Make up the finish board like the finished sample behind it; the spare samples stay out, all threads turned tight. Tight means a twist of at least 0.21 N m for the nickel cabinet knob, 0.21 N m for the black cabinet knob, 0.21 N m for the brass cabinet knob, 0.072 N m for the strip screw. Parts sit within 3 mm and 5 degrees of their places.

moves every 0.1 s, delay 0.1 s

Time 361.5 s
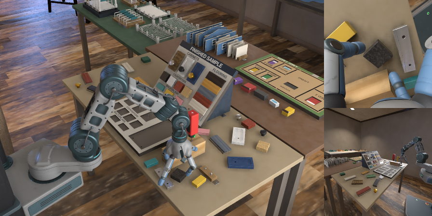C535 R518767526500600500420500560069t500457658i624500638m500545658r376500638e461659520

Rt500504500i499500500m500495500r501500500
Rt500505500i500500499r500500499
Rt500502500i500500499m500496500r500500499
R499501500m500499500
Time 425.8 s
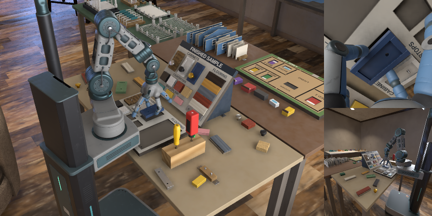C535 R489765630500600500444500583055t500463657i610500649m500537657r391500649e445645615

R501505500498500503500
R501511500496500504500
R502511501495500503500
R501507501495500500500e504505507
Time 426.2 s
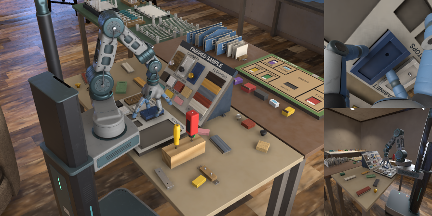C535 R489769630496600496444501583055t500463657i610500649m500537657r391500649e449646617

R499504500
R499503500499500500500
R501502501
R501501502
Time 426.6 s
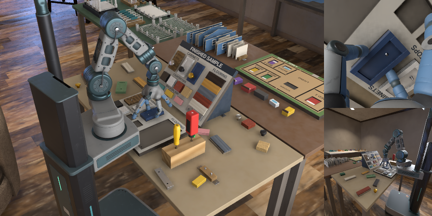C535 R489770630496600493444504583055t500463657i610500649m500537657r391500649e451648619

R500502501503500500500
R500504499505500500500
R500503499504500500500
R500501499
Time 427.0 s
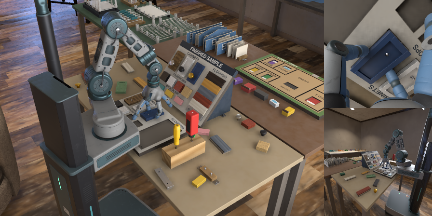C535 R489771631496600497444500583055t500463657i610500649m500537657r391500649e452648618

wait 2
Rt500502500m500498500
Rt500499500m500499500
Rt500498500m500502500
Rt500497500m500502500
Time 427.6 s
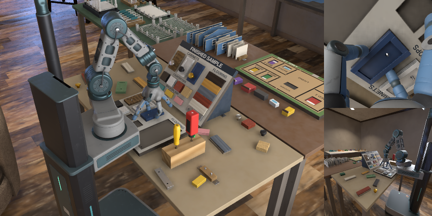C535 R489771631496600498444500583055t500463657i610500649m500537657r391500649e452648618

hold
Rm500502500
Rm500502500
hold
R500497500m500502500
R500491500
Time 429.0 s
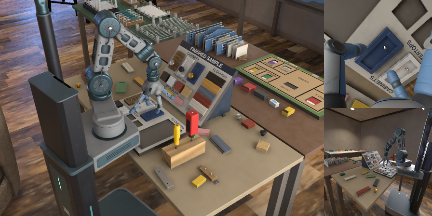C535 R489763631496600498444500583062t500460657i623500639m500540657r377500639e445646615

R476501520500498500500t500475500i501500499m500525500r499500499
R463501529500496499500t500470500m500531500
R456502534501495499500m500523500e472504501
R453502537501494500500
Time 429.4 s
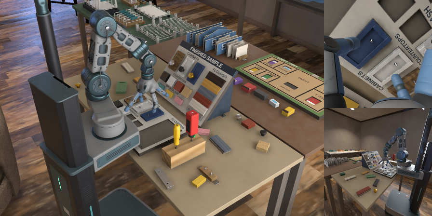C535 R480763638497600497441500581104t500437658i624500638m500560658r376500638e439645616

R451502537501494500500
R454502538501493500500
R453502537501493500500
R452501537501492500500
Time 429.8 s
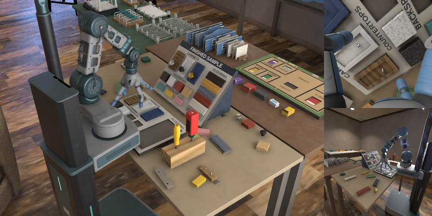C535 R460764654498600498434500575126t500427657i624500638m500572657r376500638e429646618

R453502537501492500500
R453502537501492500500
R453502537501493499500
R453502537501493499500
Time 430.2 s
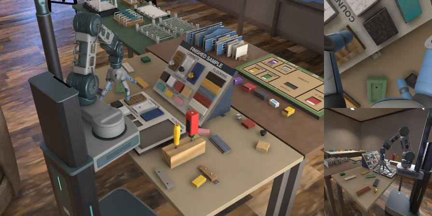C535 R439765670499600498426500567126t500427657i624500638m500572657r376500638e422649624

R453502537502493500500
R453502537502494501500
R455503536501495501500e480517520
R463507530501496500500e483516519
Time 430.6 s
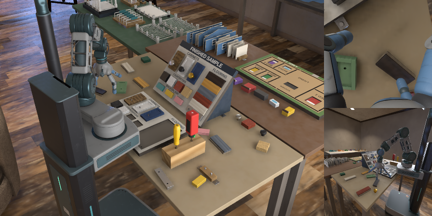C535 R419766686500600499420500560126t500427657i624500638m500573657r376500638e414653632

R473509521e488513516
R487506511501499500500
hold
R500500500
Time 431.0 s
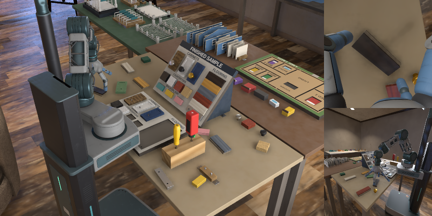C535 R406769695501600499418501557126t500427657i624500638m500573657r376500638e408659639

hold
hold
R501505500
R501511500500500501500
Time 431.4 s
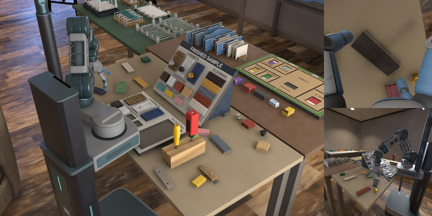C535 R406769695500600500418500557126t500427657i624500638m500573657r376500638e408659639

R501514500
R501512499
R500509500
R500507500
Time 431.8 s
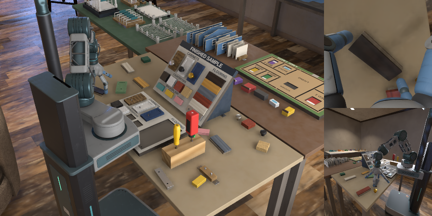C535 R407774695500600500418500557126t500427657i624500638m500573657r376500638e409661642

R500504500
hold
hold
hold
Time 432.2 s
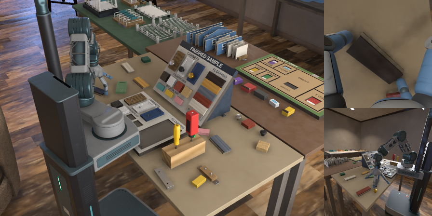C535 R406776695500600500418500557126t500427657i624500638m500573657r376500638e409662643

Rt500507500m500494500
Rt500502500m500497500
Rt500505501i498500502m500493501r502500502
Rt500505500i500500499m500495500r500500499
Rt500505500m500495500
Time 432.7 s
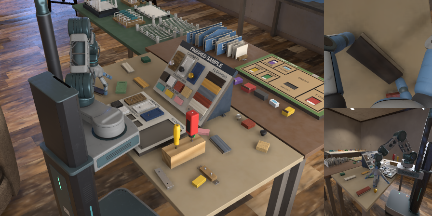C535 R406776695500600500418500557119t500431657i624500638m500569657r376500638e409662643

Rt500500499m500499500
Rt500502500i499500501m500493500r501500501
Ri496500504r504500504
R500499500t500504500i494500505m500493500r506500505
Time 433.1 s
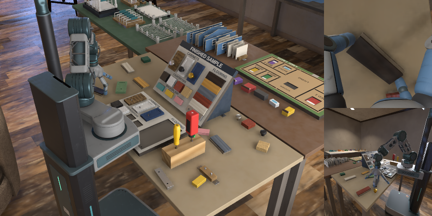C535 R406776695500600500418500557115t500433657i623500639m500567658r377500639e409662643

R500494500t500505500i494500505r506500505
R502487499
R510478494i494500504r506500504
R520472488500501500500
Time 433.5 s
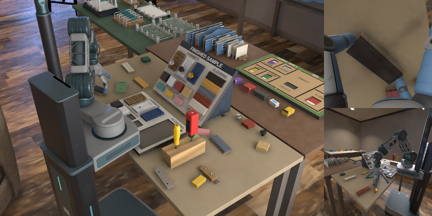C535 R407772695500600500418500557114t500433657i617500644m500566657r383500644e409660641

R532477481500502500500i494500504m500493500r506500504
R541487475500503500500i495500503r505500503
R545495472500503500500
R546498472499504500500
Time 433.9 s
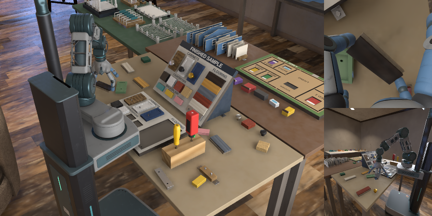C535 R422764686499600501420499559114t500433657i611500648m500566657r389500648e414653632

R546499471499504500500e516494485
R546499472499504500500
R546499471499505499500
R546499472499505499500
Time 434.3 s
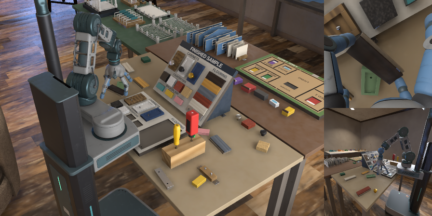C535 R441764674499600500423499564114t500433657i609500649m500566657r391500649e422649626

R545500471500505500500
R544500469500505500500
R543499467499505500500
R542499466499505500500
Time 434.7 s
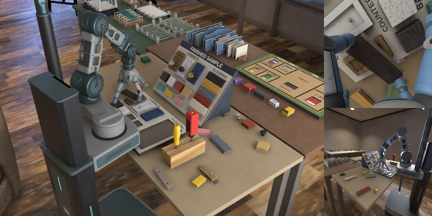C535 R461764661499600501428499569114t500433657i609500649m500566657r391500649e430647621

R540499464500505499500
R538500462500505499500
R536500460499506500500
R536500459499506500500
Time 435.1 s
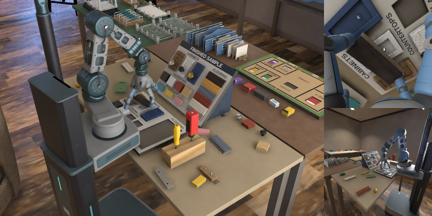C535 R478764646499600501433499575114t500433657i609500649m500566657r391500649e437646617

R535499459499505500500
R534499459499504500500e517501494
R534499459500504500500e520502493
R535500459500504499500e522503492
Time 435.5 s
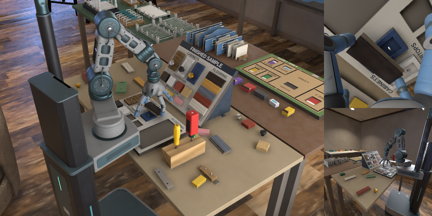C535 R492764628499600500439499579114t500433657i609500649m500566657r391500649e445646615

R535500458499504499500
R534501460499503500500
R530505465499503500500
R523508473
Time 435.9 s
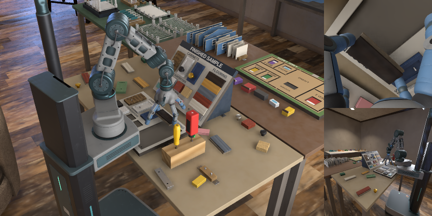C535 R507764611499600500443499582114t500433657i609500649m500566657r391500649e456647611

R512505485
R504501495
hold
hold
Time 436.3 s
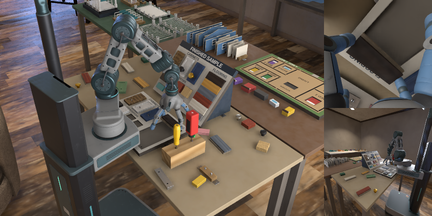C535 R512766605499600500444500583114t500433657i609500649m500566657r391500649e463648609

hold
hold
R499507501499500498500
R499513501498501496500
R499513501
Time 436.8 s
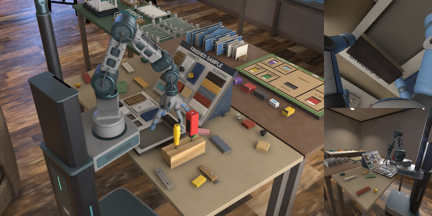C535 R512767605500600499444501583114t500433657i609500649m500566657r391500649e463649610

R500509501499500499500
R500505501
R499502502
R499501501502500501500
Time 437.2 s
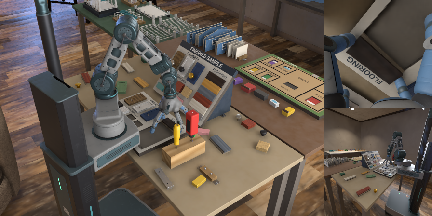C535 R512771606503600498444504583114t500433657i609500649m500566657r391500649e465650610

R500502500503500502500
R502502500
hold
R502500501500500500500
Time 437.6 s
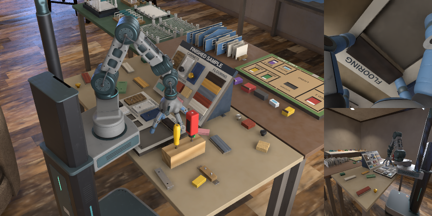C535 R512772606501600500444500583114t500433657i609500649m500566657r391500649e466650609

hold
hold
hold
Rt500502500m500497500
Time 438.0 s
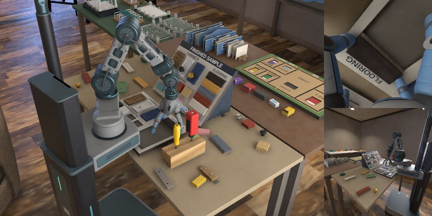C535 R512772606501600500444500583115t500433657i609500649m500566657r391500649e467650609

Rt500501500m500501500
Rt500498500m500502500
Rt500496500m500504500
Rt500496500
hold
Rt500499500i507500495r493500495
Ri509500494r491500494
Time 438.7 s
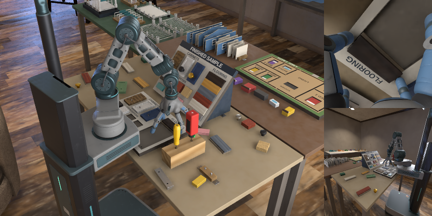C535 R512772606501600500444500583122t500429657i609500649m500570657r391500649e467650609

Rt500501500i509500494r491500494
Ri507500495r493500495
R500496500i507500495r493500495
R500491500
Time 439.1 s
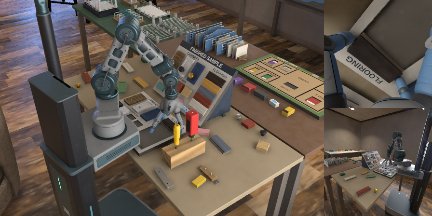C535 R512772606501600500444500583122t500429657i619500643m500570657r381500643e467650609

R500485499
R500479499
R500481500i501500499r499500499
hold
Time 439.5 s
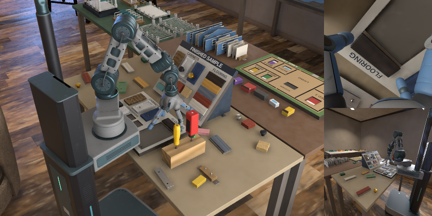C535 R512766606501600500444500583122t500429657i624500639m500570657r376500639e462648610

hold
hold
hold
Rt500499500i499500501m500501500r501500501
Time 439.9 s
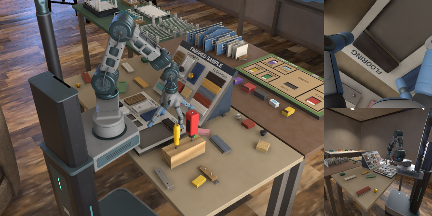C535 R512763606501600500444500583122t500429657i624500638m500570657r376500638e460647610

Rt500493502i492500507m500507502r508500507
Rt500488502i481500514m500515502r519500514
Rt500482501i473500517m500519501r527500517
Ri476500514m500516499r524500514
Rt500489498m500510498
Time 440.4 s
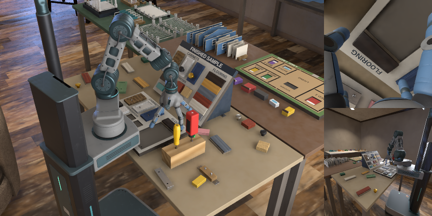C535 R512763606501600500444500583148t500417659i609500650m500584659r391500650e461647610

Rt500495499i493500503r507500503
hold
hold
R514491495501504500500t500512500i488500500m500488500r512500500
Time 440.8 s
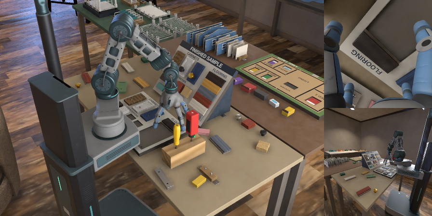C535 R512763606501600500444500583160t500406658i594500658m500593657r406500658e461647610

R531483489502509501500
R545476484503520502500t500511500i489500500m500488500r511500500
R552473482505532503500t500510499i490500499m500489499r510500499
R555471481507539502500t500511500i489500500m500489500r511500500
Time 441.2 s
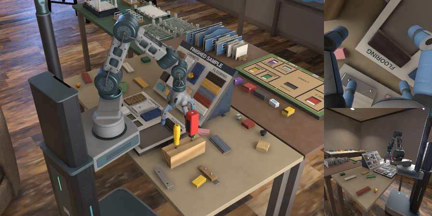C535 R523757603499600503457497590144t500418658i582500658m500582658r418500658e467648608

R557472480507539501500t500511500i489500500m500489500r511500500
R558475480506531500500t500511500i489500500m500488500r511500500
R559482483505521500500t500511500i489500500m500488500r511500500
R560500494503511499500t500511500i489500500m500488500r511500500
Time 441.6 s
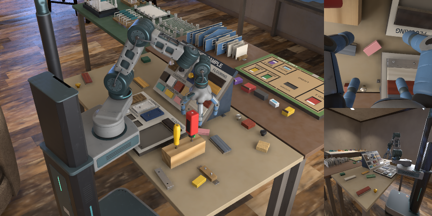C535 R547745595501599511509489599119t500431658i570500658m500569658r430500658e483650602

R560517507t500511500i489500500m500488500r511500500e550527491
R557526519t500511500i489500500m500488500r511500500
R554530525t500512500i488500500m500488500r512500500
R553531529t500512500i488500500m500488500r512500500
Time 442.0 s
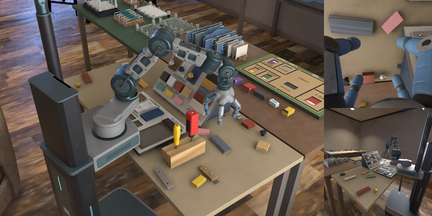C535 R572749596502599513519487597091t500445658i558500658m500555658r442500658e504661597

R551531532t500513500i488500500m500488500r512500500
R545527539t500513500i487500500m500488500r513500500
R537522545t500513500i487500500m500487500r513500500
R521515545t500506500i487500500m500488500r513500500
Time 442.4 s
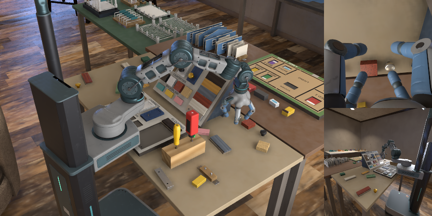C535 R593761609502599513519487597062t500461658i544500658m500541658r456500658e524675599

R506510538t500506500i494500500m500494500r506500500
R499504523i494500500m500495500r506500500
R498502509t500504498i496500498m500496498r504500498
Rt500507498i490500497m500490497r510500497
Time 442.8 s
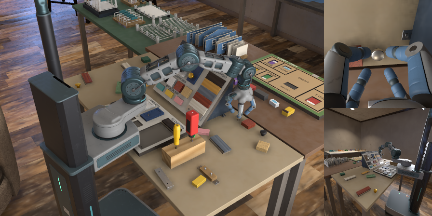C535 R598766624503599513518486597043t500470658i533500658m500531658r467500658e529681606

Rt500499500i498500500m500499500r502500500
R500501501t500498501
R500507501
R500513500
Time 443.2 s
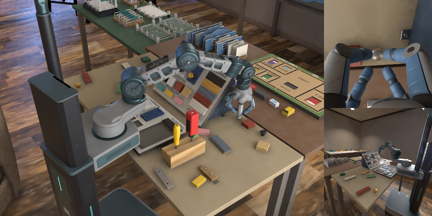C535 R598766624503599514518486597036t500472657i528500657m500527657r472500657e529681606

R500516500
R500515500m500501500
R500512500
R500508501
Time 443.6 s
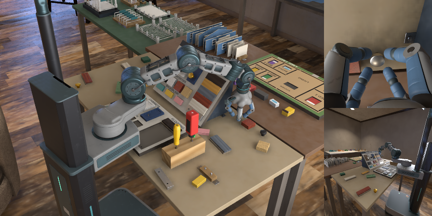C535 R598772624503599514518486597039t500471657i529500658m500529657r471500658e530683606

hold
R500501500
hold
hold
Rt500511500i489500500m500489500r511500500
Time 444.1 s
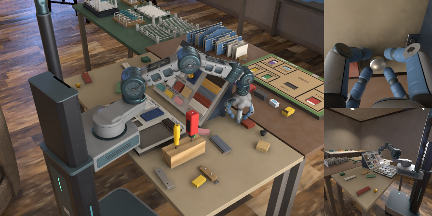C535 R598774625503599514518486597040t500471657i529500658m500529657r471500658e530684606

Rt500503499i495500498m500495498r506500498
Rt500504500i496500500m500496500r504500500
Rt500502499i498500499m500499499r502500499
Rt500508498i490500497m500490497r510500497
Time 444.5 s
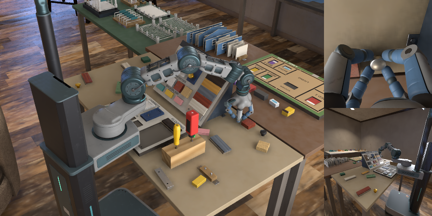C535 R598775625503599514518486597030t500476657i524500657m500524657r476500657e530684606

Rt500512495i482500492m500483493r518500492
Rt500514493i478500489m500479489r522500489
hold
R500494500t500513494m500480490e498502501
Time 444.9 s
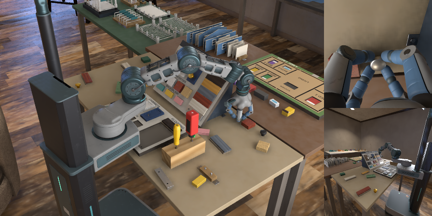C535 R598775625503599514518486597025t500478657i522500657m500522657r478500657e530684606

R500483500
R493474493
R483469478
R473470466
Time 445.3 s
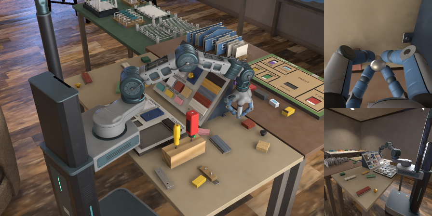C535 R596767622503599514518486597024t500478657i522500657m500522657r478500657e528682606

R466473459
R458479461500495501500
R450483469500488501500
R444487485500481501500
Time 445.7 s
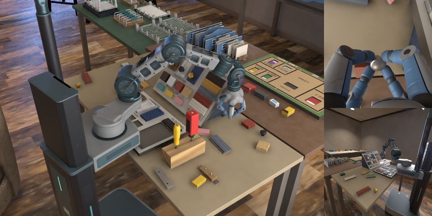C535 R581756606503599514514485598024t500478657i522500657m500522657r478500657e514668601

R441493503499475501500
R440498517499471501500
R441499525499469501500
R443499529499466501500
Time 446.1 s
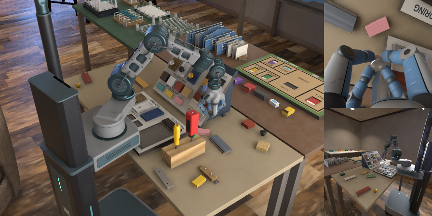C535 R556754608498599514477486596024t500478657i522500657m500522657r478500657e496657603

R444500532499464501500e461492520
R445501533500462501500
R445501532500462501500
R447501531499462501500
